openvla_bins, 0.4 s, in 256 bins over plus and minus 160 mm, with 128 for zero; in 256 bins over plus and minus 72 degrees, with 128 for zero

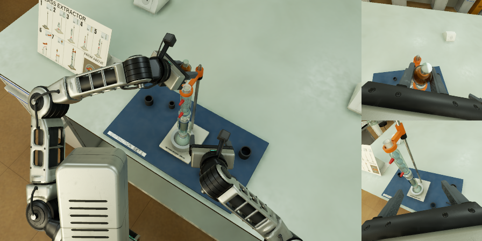R 86 59 886, 2 -40 92, 100 5 0, 90. L 23 -148 876, 60 -14 79, 62 70 -35, 34. Camera 1193, 3 -48 -88

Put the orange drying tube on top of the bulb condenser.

128 128 128 128 128 128 209 134 135 129 128 128 129 67
